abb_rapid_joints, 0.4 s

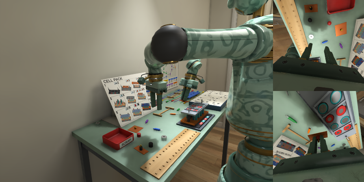R joints 102 28 -113 125 -132 67 29, 385 -36 121, 18 27 -94, -84 54 0, 11. L joints 101 58 -102 118 117 -97 150, 420 258 156, -1 0 -100, 87 -50 -1, 42. Torso joints 328. Base. Camera 99 856 388, 57 -79 -22, -82 -58 -5
T_ROB_R: MoveAbsJ [101.7,27.9,-113.2,124.7,-132.1,66.5,28.7], vmax, fine, tool0;
T_ROB_R: g_MoveTo 11.3;
T_ROB_L: MoveAbsJ [100.5,58.0,-102.2,118.1,117.0,-97.0,149.7], vmax, fine, tool0;
T_ROB_L: g_MoveTo 41.7;
Set_torso [328.3];
Set_base [0.0,0.0,0.0];

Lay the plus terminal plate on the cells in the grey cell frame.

T_ROB_R: MoveAbsJ [102.3,21.1,-112.5,127.2,-129.7,62.8,21.3], vmax, fine, tool0;
T_ROB_R: g_MoveTo 0.3;
T_ROB_L: MoveAbsJ [100.4,58.0,-102.2,118.1,116.9,-96.9,149.7], vmax, fine, tool0;
